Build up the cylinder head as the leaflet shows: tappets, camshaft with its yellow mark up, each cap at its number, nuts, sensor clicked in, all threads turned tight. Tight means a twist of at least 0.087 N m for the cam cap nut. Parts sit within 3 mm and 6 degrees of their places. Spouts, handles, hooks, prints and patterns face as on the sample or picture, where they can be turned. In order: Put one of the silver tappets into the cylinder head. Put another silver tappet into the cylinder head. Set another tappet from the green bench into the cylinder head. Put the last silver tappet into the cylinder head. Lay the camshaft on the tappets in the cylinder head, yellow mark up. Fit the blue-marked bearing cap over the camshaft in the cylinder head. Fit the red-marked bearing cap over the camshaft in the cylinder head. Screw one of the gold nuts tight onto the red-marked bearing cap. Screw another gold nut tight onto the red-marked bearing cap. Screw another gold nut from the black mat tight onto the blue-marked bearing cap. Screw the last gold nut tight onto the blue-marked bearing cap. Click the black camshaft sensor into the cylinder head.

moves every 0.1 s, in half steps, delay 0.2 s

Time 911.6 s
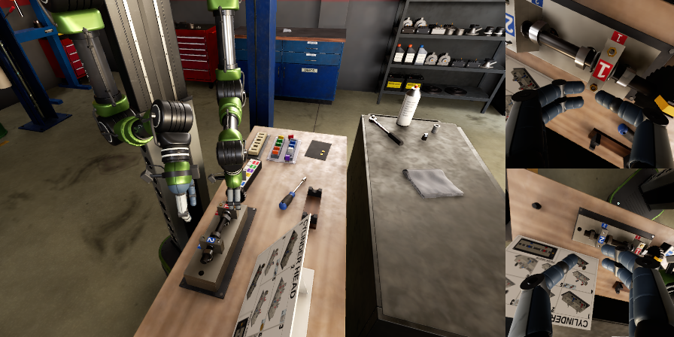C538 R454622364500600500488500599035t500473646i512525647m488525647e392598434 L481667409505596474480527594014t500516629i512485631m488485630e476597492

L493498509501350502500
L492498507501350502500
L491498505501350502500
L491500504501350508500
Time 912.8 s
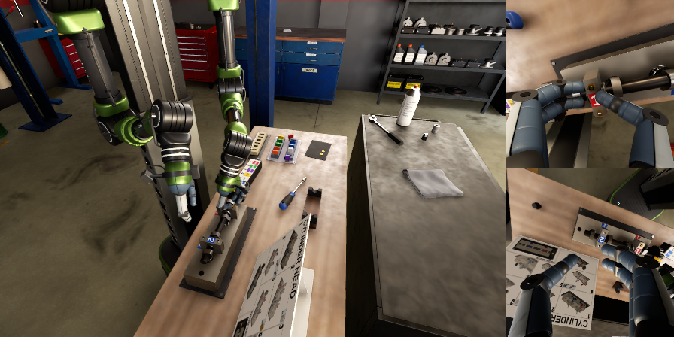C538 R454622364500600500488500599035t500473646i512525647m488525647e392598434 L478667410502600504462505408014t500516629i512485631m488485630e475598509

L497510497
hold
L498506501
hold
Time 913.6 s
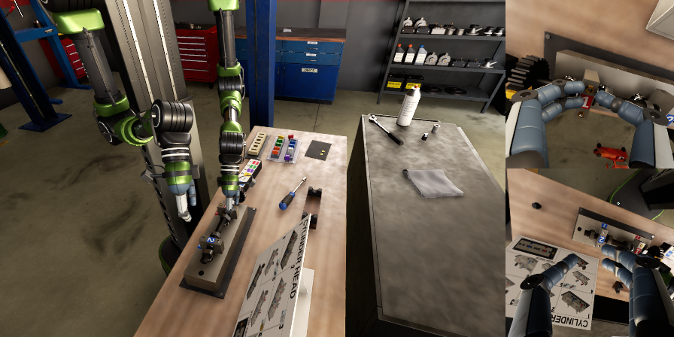C538 R454622364500600500488500599035t500473646i512525647m488525647e392598434 L478669409500600500489500401014t500516629i512485631m488485630e475598512

L499500503500504500500t500495500m500504500
Lt500495500i500505500m500504500
L499500503500504500500t500495500i500499500m500504500
L501498502500508500500t500499500i500499500m500504500
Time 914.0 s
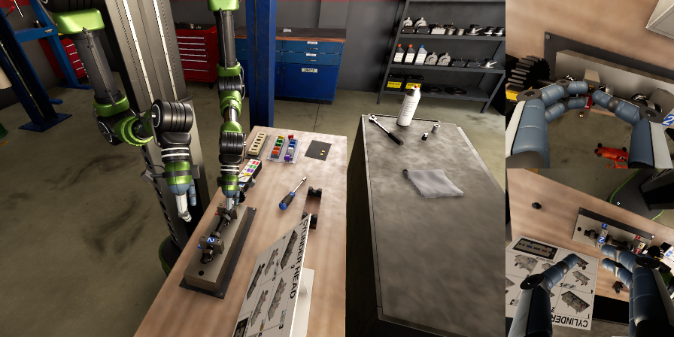C538 R454622364500600500488500599035t500473646i512525647m488525647e392598434 L478669410500600500487500401003t500510630i512489631m488490630e475598512

L501500502502528499500t500501500m500505501
L501500504506552498500t500496497i500503498m500502499
L500500506513584495500
L500500506519610488500
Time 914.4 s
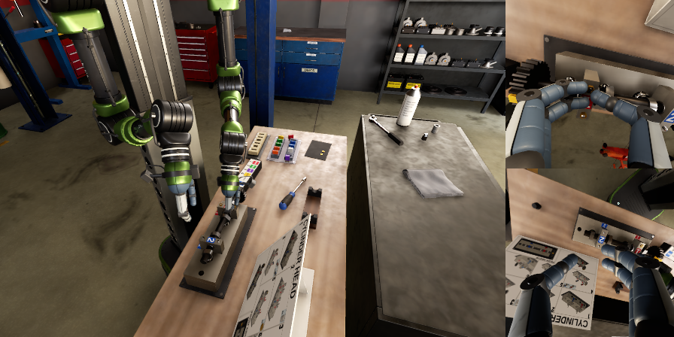C538 R454622364500600500488500599035t500473646i512525647m488525647e392598434 L478669410501600502470502405000t500509629i512490630m488494630e475598511

L502500506521628483500t500497499i500503499
L502500506521636477500
L504500505517640476500
L504500505513642478500
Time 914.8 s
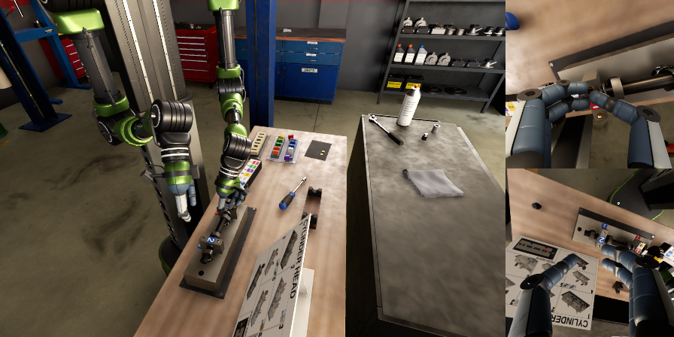C538 R454622364500600500488500599035t500473646i512525647m488525647e392598434 L478669410513599508424515437000t500508628i512489630m488494629e476598502

L506500504507642485500
L508500503503640492500t500497499i500504498
L510500503501640497500m500501500
L509500501502640499500t500496498i500505497m500501499
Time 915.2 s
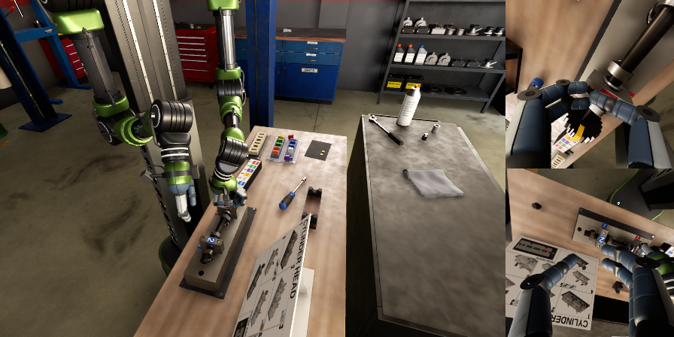C538 R454622364500600500488500599035t500473646i512525647m488525647e392598434 L479669411526597497404526508000t500508628i512489631m488494629e476597496

L508500499502640499500i500506497
L507500497502640499500t500495498i500506496m500501499
L507500495502640499500m500501499
L507500495502640499500t500494497i500507496m500502499
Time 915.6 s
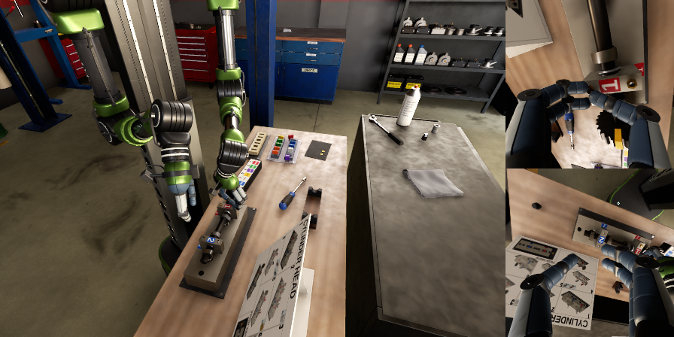C538 R454622364500600500488500599035t500473646i512525647m488525647e392598434 L480669410517596480436526572000t500508628i512489631m488495628e476597494

L504500494502640499500
L503500492501640497500t500493496i500508495
L501500491501640497500m500502499
L499500492499642498500t500492496i500509494
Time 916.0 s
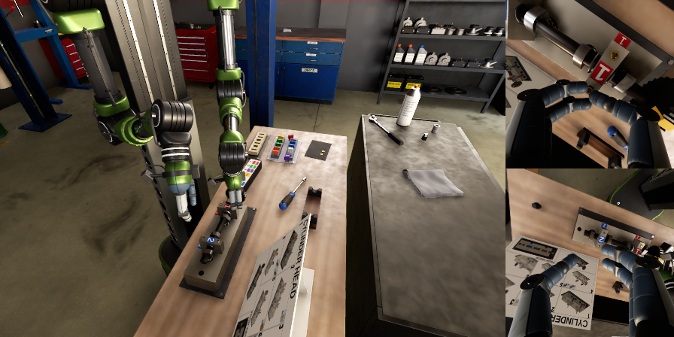C538 R454622364500600500488500599035t500473646i512525647m488525647e392598434 L480669409495596474513526596000t500508628i512489631m488496628e476597492

L497500493499642498500m500502499
L495500493499642498500t500492495i500510494
L493500494499642496500t500491495m500502499
L492500495499640496500i500511493
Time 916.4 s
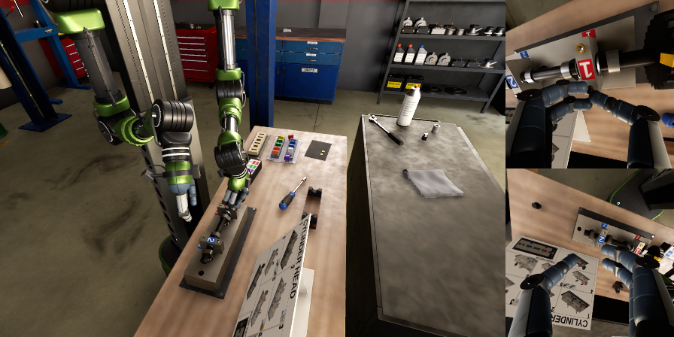C538 R455622365500600500488500599035t500473646i512525647m488525647e392598434 L480669408480596482570527566000t500507628i512489631m488497627e476597492

L492500495499640496500m500503499
L490500497499642496500t500490494i500512492m500503498
L489500500497642499500t500489494
L490500502497642499500t500489493
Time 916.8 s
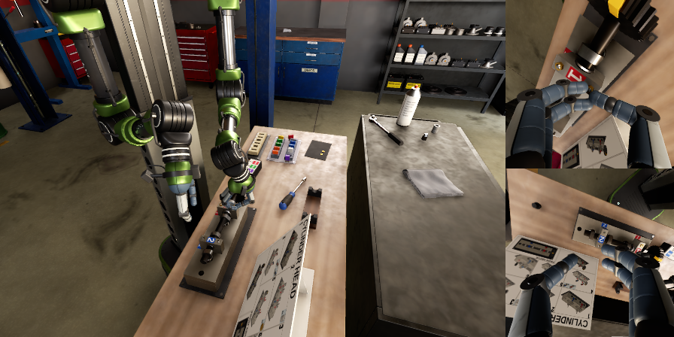C538 R455622364500600500488500599035t500473646i512525647m488525647e392598434 L479669408473596501596527500000t500507628i512489631m488498627e476597493

L491500504497640499500i500513491m500503498
L489500504497638499500t500488493
L491500505497618499500t500488492
L493500505497592499500t500487492i500514490m500504497
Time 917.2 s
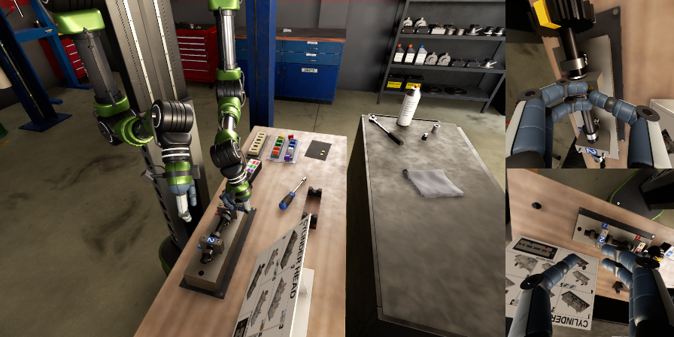C538 R454622364500600500488500599035t500473646i512525647m488525647e391598434 L478669408483596521563527427000t500507628i512489631m488499627e476597495

L495500504496558500500
Lt500487491i500515489
L497500503498514501500t500486491i500516489m500505497
Li500517489
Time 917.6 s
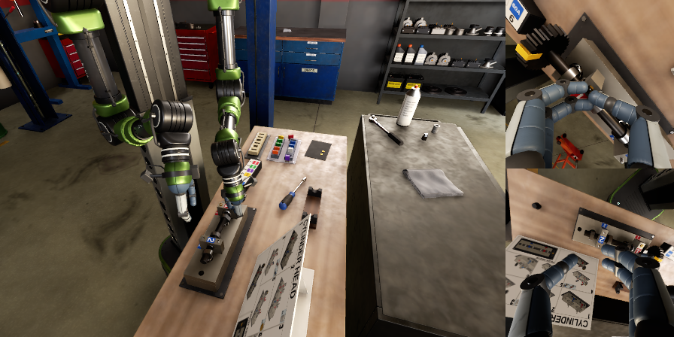C538 R454622364500600500488500599035t500473646i512525647m488525647e391598434 L478669409490597524537526411000t500507628i512489631m488499627e476598496

Lt500485490i500517488m500506496
hold
Lt500488492i500514491m500504497
Lt500496498i500505497m500501499
L497498503t500501500i500499500m500499500
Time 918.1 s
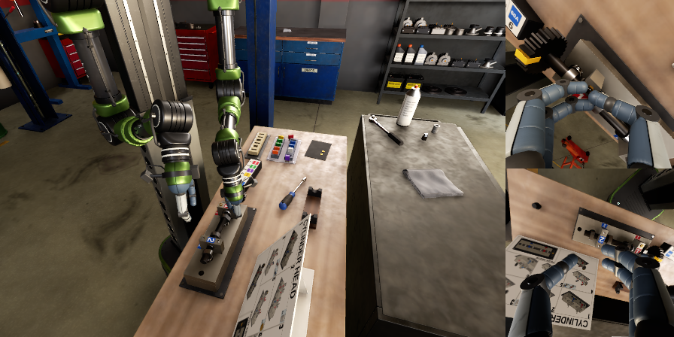C538 R454622364500600500488500599035t500473646i512525647m488525647e392598434 L478669409491597525534526410000t500507628i512489631m488499627e476598496

L497494503t500502500i500498500m500498500
L497490503500494500500t500504500i500496500m500496500
L499488503500474500500t500506500i500493500m500491501
L502486499500446500500t500506501i500497500m500490502
L504490499500414500500t500505501i500499500m500491503
L506494498499388498500
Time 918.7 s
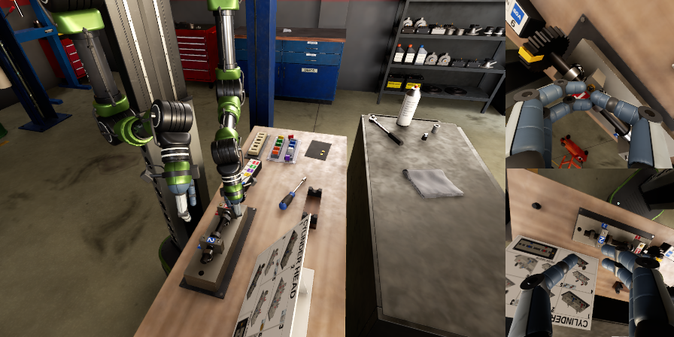C538 R454622364500600500488500599035t500473646i512525647m488525647e392598434 L478668409489596524541526412006t500512628i512484631m488493627e476598497

L506496498499370498500m500496502
L507498497499364498500
L507498497499360498500
L508498499499360498500
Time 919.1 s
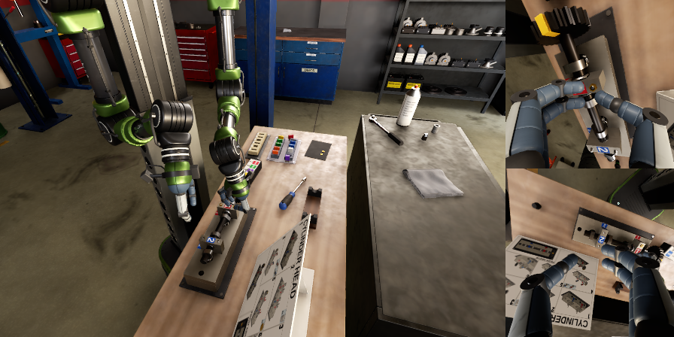C538 R454622364500600500488500599035t500473646i512525647m488525647e392598434 L478667409477596514583527451013t500515629i512484631m488486630e476597495

L510498503499360498500
L508500503499360498500
L507500506501360497500
L507500506502360499500
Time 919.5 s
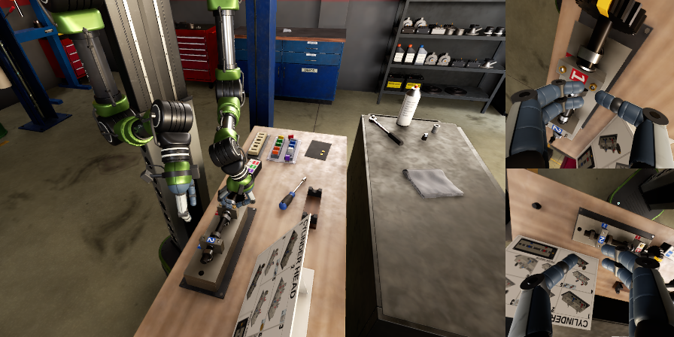C538 R454622364500600500488500599035t500473646i512525647m488525647e392598434 L479667408474596494594527522014t500516629i512484631m488485630e476597493

L505498509502360499500
L505498509502360499500
L504498509502360499500
L502498510502360499500
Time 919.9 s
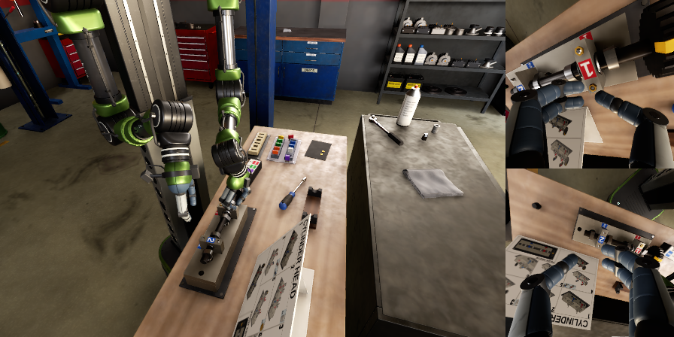C538 R454622364500600500488500599035t500473646i512525647m488525647e392598434 L480667408485596478553527581014t500516629i512484631m488485630e476597492

L500500511500360500500
L498500511500360500500
L495500510500360500500
L495498510503360501500
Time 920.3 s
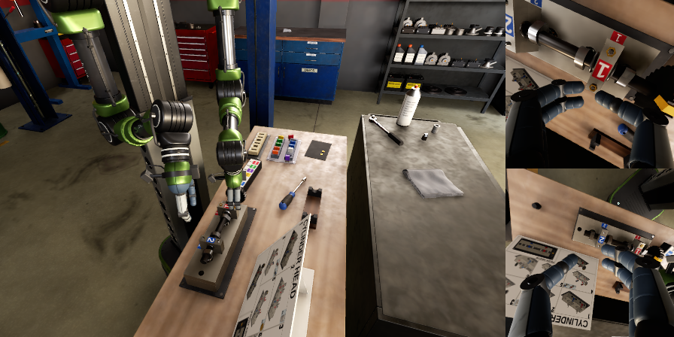C538 R454622364500600500488500599035t500473646i512525647m488525647e392598434 L480667409507596474473527592014t500516629i512484631m488485630e476597493

L495498508501358502500
L495498508501358502500
L492500507501358502500
L491500505501360504500
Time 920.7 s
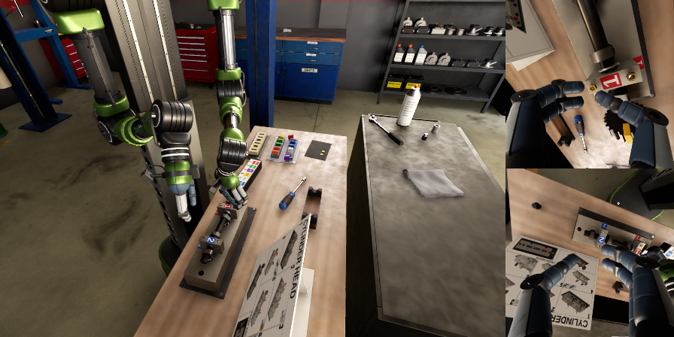C538 R454622364500600500488500599035t500473646i512525647m488525647e392598434 L480667410522596485421527556014t500516629i512484631m488485630e476597494

L491498504499360509500
L492498501496360517500
L492498501490360523500
L494500500483360528500
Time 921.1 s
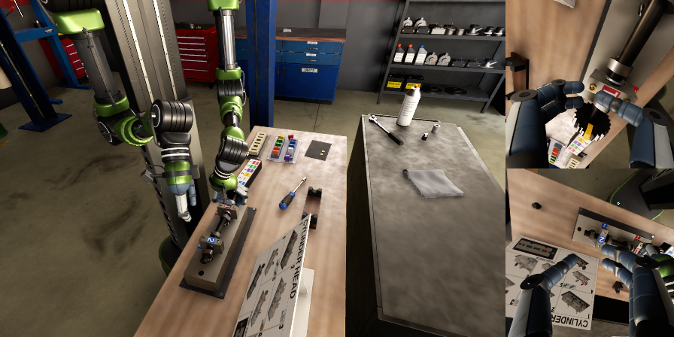C538 R454622364500600500488500599035t500473646i512525647m488525647e392598434 L479667411523597505406523476014t500516629i512484631m488485630e476598497

L496498500478360526500
L495498498476364520500
L495502498477382513500
L494506496483406506500
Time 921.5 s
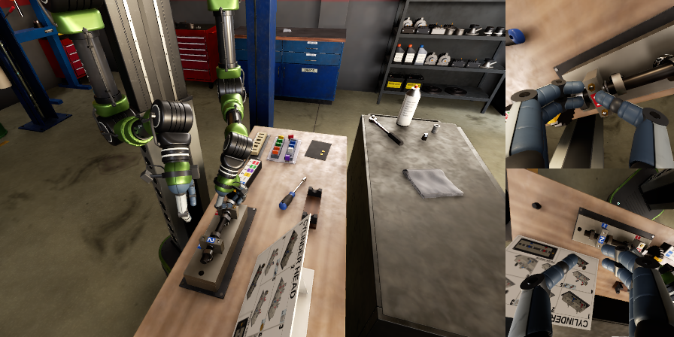C538 R454622364500600500488500599035t500473646i512525647m488525647e392598434 L478667410506600507440510420014t500516629i512484631m488485630e476598507

L495508498489440504500
L497510497494468502500
hold
hold
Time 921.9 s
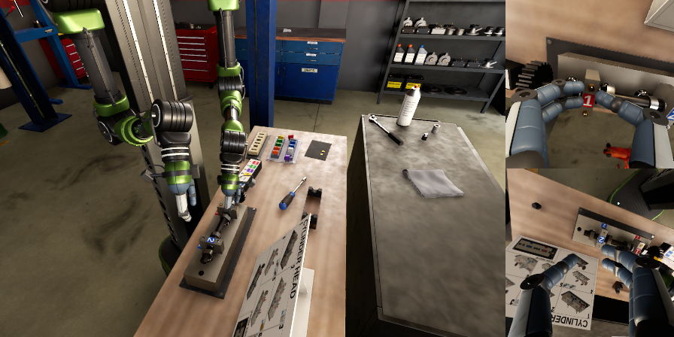C538 R454622364500600500488500599035t500473646i512525647m488525647e392598434 L478668410500600500487500401014t500516629i512484631m488485630e475598512

L499502503
hold
hold
hold
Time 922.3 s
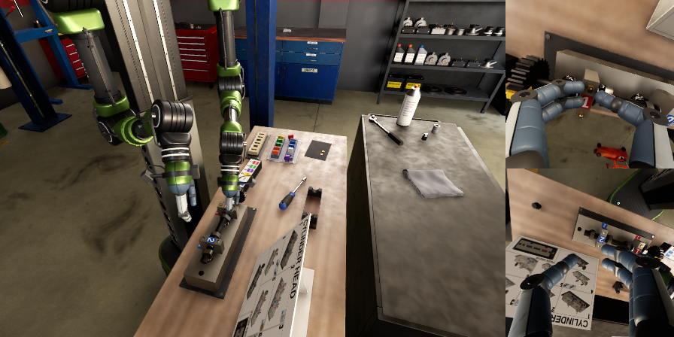C538 R454622364500600500488500599035t500473646i512525647m488525647e392598434 L478669410500600500489500401014t500516629i512484631m488485630e475598512

Lt500496500i500505499m500504500
L498500501500502500500m500505500
L498500501500504500500t500496500i500505500
Lt500495500i500505500m500505500
L499498503500504500500i500505500m500505500
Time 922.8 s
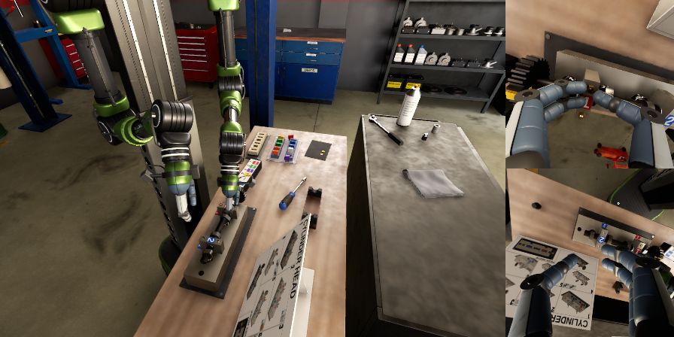C538 R454622364500600500488500599035t500473646i512525647m488525647e392598434 L478669409500600500488500401006t500512629i512489630m488489631e475598512

L499498503500508500500t500496500i500499500m500505500
L499498503502528499500t500497498i500503498m500502499
L501500504506552498500t500490493i500509494m500506495
L502500506512584493500t500493494i500509495m500504496
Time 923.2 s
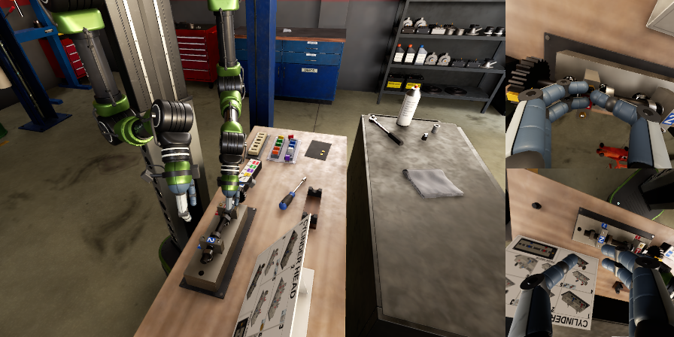C538 R454622364500600500488500599035t500473646i512525647m488525647e392598434 L478669410500600500482500402000t500508629i512489631m488494630e475598512

L502500506517610489500t500492495i500510495m500505497
L502500506521630483500
L503498507522638479500t500491495i500511494
L505498507517642476500m500503499
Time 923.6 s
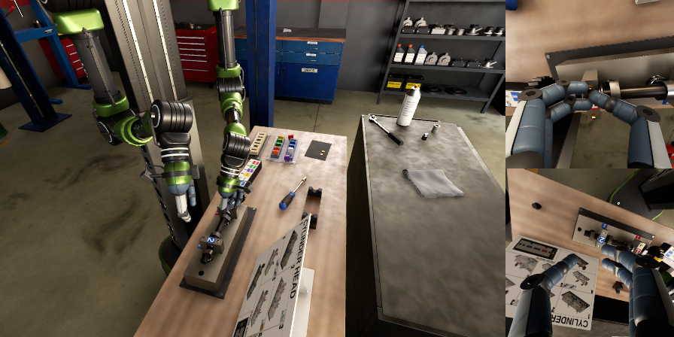C538 R454622364500600500488500599035t500473646i512525647m488525647e392598434 L478669410510599508430513430000t500508628i512489631m488498627e476598505

L505498507511642479500t500490494i500512493
L506500504505642485500
L508500503503642490500t500489493i500513492m500503498
L510500503500642496500i500514491m500504498
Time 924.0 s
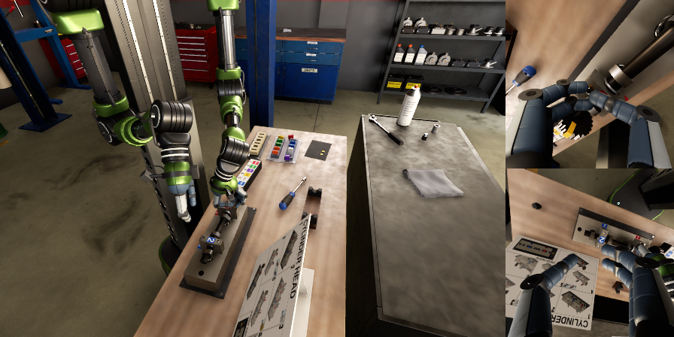C538 R454622364500600500488500599035t500473646i512525647m488525647e392598434 L479669411525597499403525499000t500507628i512489632m488499627e476598497

L509500501502642499500t500489493
L508500499502642499500i500515490m500504497
L507498497502640499500t500488492m500504497
L507498495502640499500i500516489m500505497
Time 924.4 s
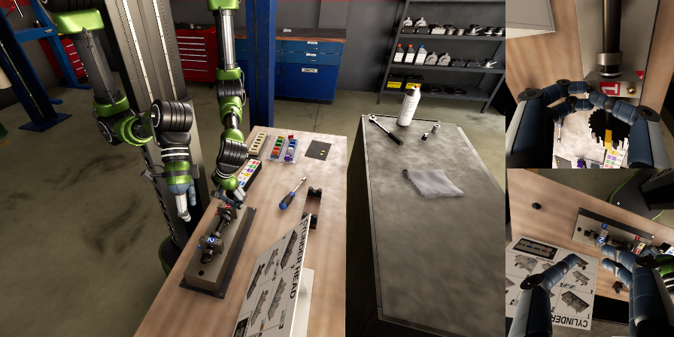C538 R454622364500600500488500599035t500473646i512525647m488525647e392598434 L480669410520596483424526560000t500507628i512489632m488499627e476597494

L506498493502640499500
L503498492502642499500t500487492i500517489
L502498493502642499500
L501498491501642497500t500486491i500518488m500506496
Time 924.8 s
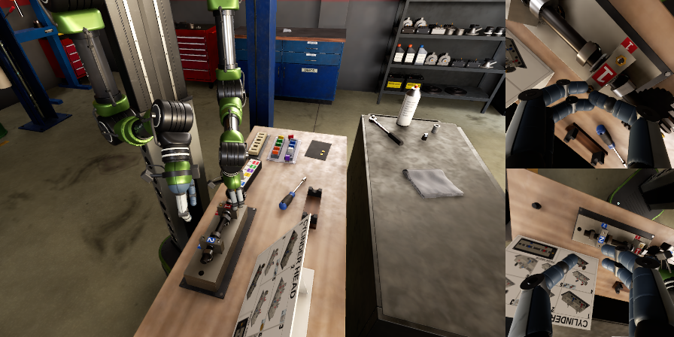C538 R454622364500600500488500599035t500473646i512525647m488525647e392598434 L481669410503596474487526596000t500507628i512489632m488500627e476597492

L499498492501642497500
L497500493499642498500t500485490i500519487
L495500493499642498500
L493498494499642498500t500484489i500520486m500507495
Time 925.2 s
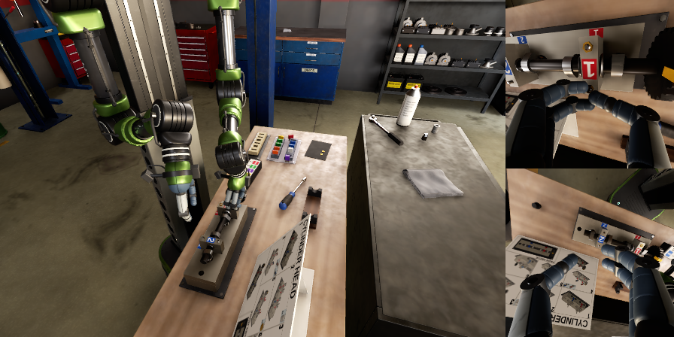C538 R455622364500600500488500599035t500473646i512525647m488525647e392598434 L480669408483596479557527578000t500507628i512489632m488500627e476597492

L492498495499642496500
L490498497499642496500
L489500498499642496500t500483489i500521485
L489500500499642498500
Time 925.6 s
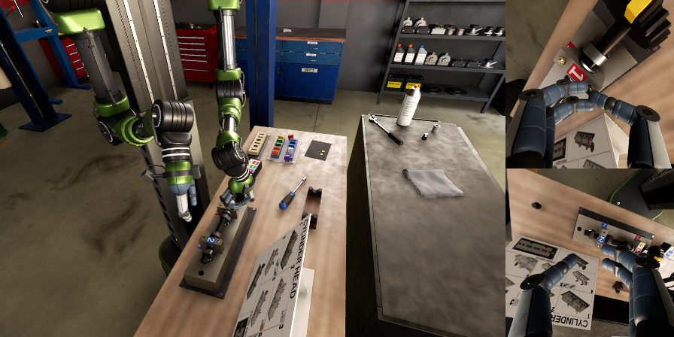C538 R455622364500600500488500599035t500473646i512525647m488525647e392598434 L479669408473596499596527507000t500507628i512489632m488501627e476597492

L488500502497642499500
L489500504497642499500
L490500506497638499500
L492500507497620499500
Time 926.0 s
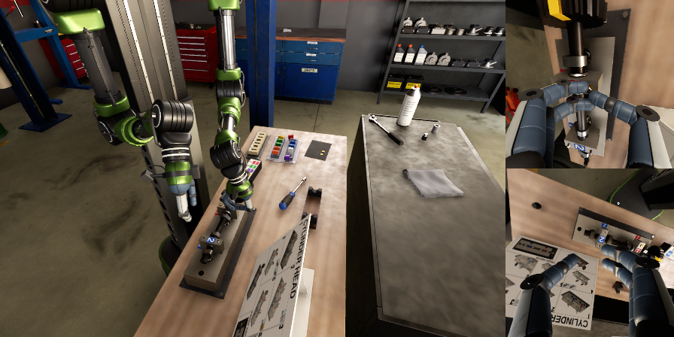C538 R455622364500600500488500599035t500473646i512525647m488525647e391598434 L478669408478596516579527445000t500507628i512490632m488501627e476597494

L494500507497594499500
L496500506498560501500
L498500505498532501500i500521483m500507494
hold
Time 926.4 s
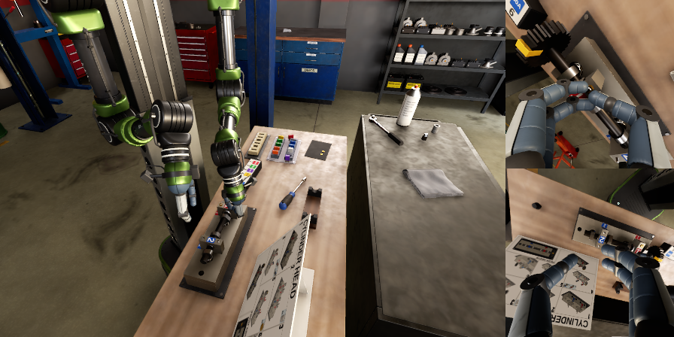C538 R454622364500600500488500599035t500473646i512525647m488525647e391598434 L478669409490596525538526411000t500507628i512489632m488501627e476597496

hold
hold
hold
L498498505t500487492i500517488m500506496
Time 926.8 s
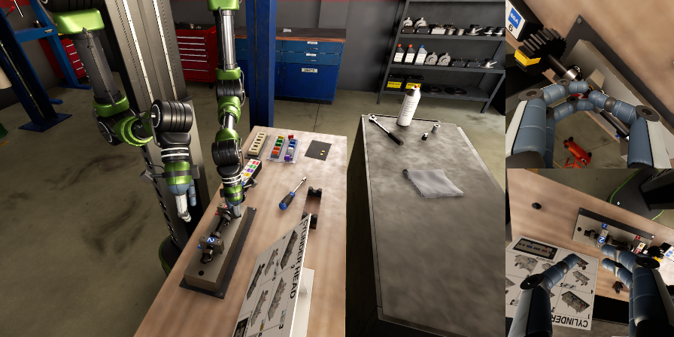C538 R454622364500600500488500599035t500473646i512525647m488525647e391598434 L478669409491597525532526409000t500507628i512489632m488501627e476598496

Lt500496498i500507497m500502499
L498494505t500501500i500499500m500499500
L498490505500494500500t500502500i500498500m500498500
L499486503500474500500t500503500i500496500m500497500
L500486500500446500500t500507500i500493500m500489501
L504490499500414500500i500496499m500488502
L505494496499388498500t500505501m500489503
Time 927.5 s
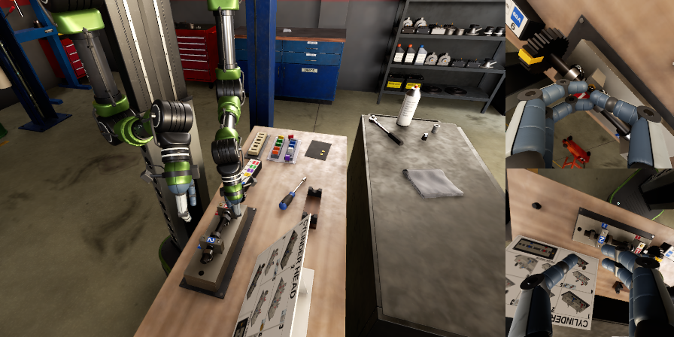C538 R454622364500600500488500599035t500473646i512525647m488525647e392598434 L478668409490596524538526411000t500510629i512487632m488498628e476598497

L507496497499370498500i500500499
L507498497499362498500
L508498499499360498500i500501499m500498500
L508498499499360498500
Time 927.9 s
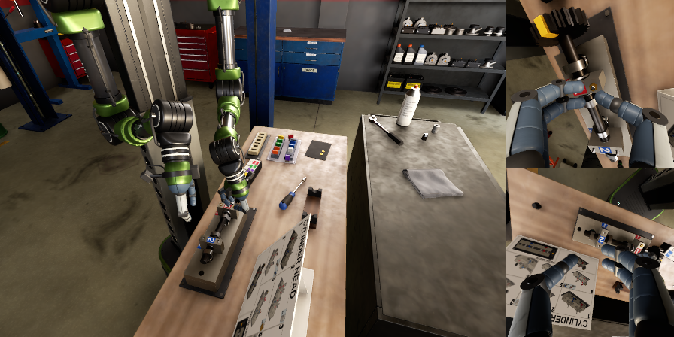C538 R454622364500600500488500599035t500473646i512525647m488525647e392598434 L478667409477596515581527448013t500516629i512484631m488487630e476597495

L509498501499358498500m500499500
L508500503499358498500
L507500506501358497500
L507500508502360499500
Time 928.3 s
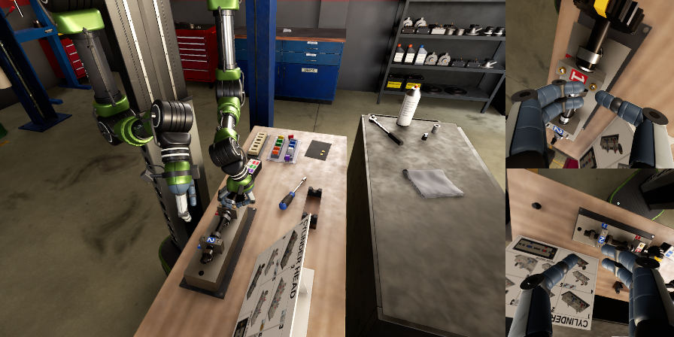C538 R454622364500600500488500599035t500473646i512525647m488525647e392598434 L479667408474596492592527529013t500516630i512485631m488485630e476597493

L505498509502360499500
L505498509502360499500
L504498509502360499500
L502498510502360499500
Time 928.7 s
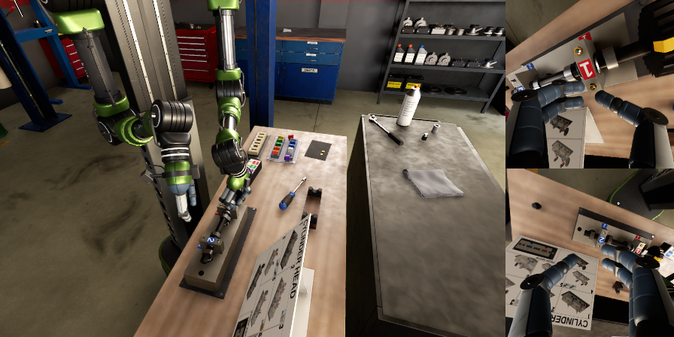C538 R454622364500600500488500599035t500473646i512525647m488525647e392598434 L480667408485596478554527580013t500516630i512485631m488485630e476597492

L500500511500360500500
L498500511500358500500
L495500510500358500500
L495498510503358501500
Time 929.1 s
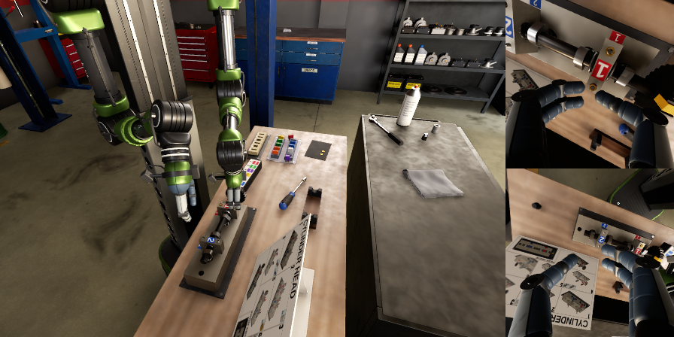C538 R454622364500600500488500599035t500473646i512525647m488525647e392598434 L480667409504596474483527595013t500516630i512485631m488485630e476597493

L493498509501358502500
L492498507501358502500
L491498505501358502500
L491498505501358504500
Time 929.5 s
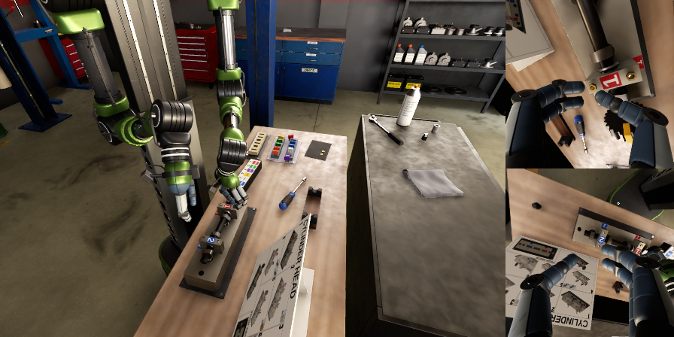C538 R454622364500600500488500599035t500473646i512525647m488525647e392598434 L480667410523596486417527548013t500516630i512485631m488485630e476597495

L493500503499360509500
L492500501496360517500
L494500500490360523500
L494498500483360528500
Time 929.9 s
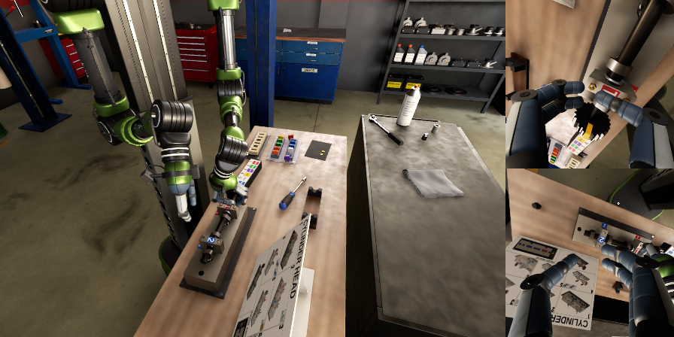C538 R454622364500600500488500599035t500473646i512525647m488525647e392598434 L479667411524597504404525485013t500516630i512485631m488485630e476598497

L496498500478360526500
L496498500476362520500
L495502498477380513500
L494506496484404508500
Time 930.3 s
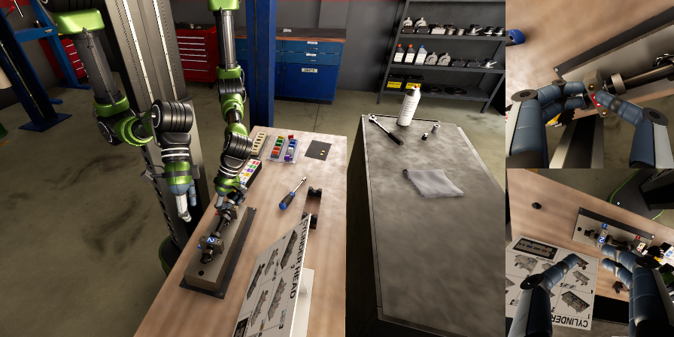C538 R454622364500600500488500599035t500473646i512525647m488525647e392598434 L478667410505600507448508415013t500516630i512485631m488485630e476598507

L495508498489440504500
L497510497494468502500
hold
L498506501
